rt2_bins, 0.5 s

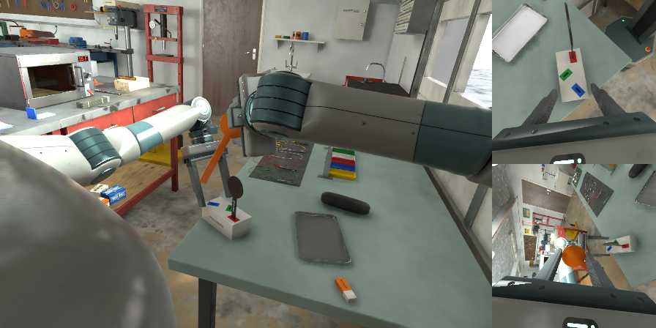R 627 116 1142, 71 61 -37, -23 -29 -93, 59. L 754 239 864, -17 -40 -90, -92 38 0, 85. Camera 73 -171 1322, 83 39 -40, 45 -89 7

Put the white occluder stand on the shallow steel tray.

0 128 128 128 128 128 128 154 128 128 111 130 128 130 85
